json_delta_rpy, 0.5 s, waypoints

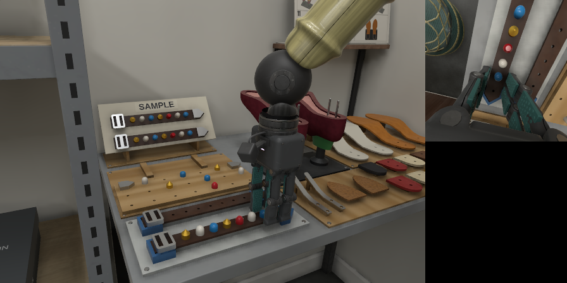R 665 -96 25, 0 0 -100, 100 -4 0, 33. Camera 291 218 325, 83 -43 -35, -45 -89 2

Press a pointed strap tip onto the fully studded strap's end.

{"arm": {"position": {"x": 29.8, "y": -9.9, "z": 22.0}}}
